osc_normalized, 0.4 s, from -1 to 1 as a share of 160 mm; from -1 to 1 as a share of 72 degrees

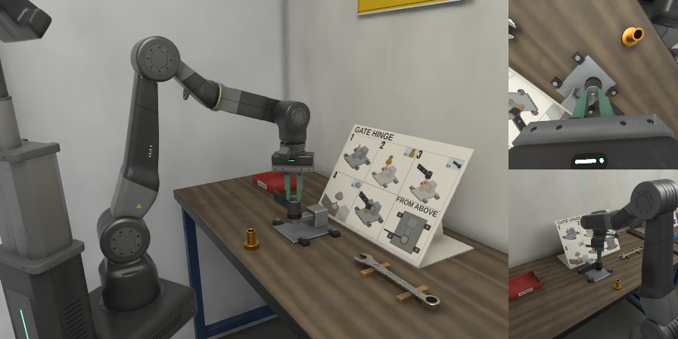R 394 -319 116, 0 0 -100, -27 96 0, 18. Base. Camera -560 -762 507, 82 49 -29, 50 -87 -5

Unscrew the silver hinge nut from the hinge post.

[0.000, -0.003, 0.001, 0.000, 0.000, 0.655, 1.00, 0.000, 0.000, 0.000]
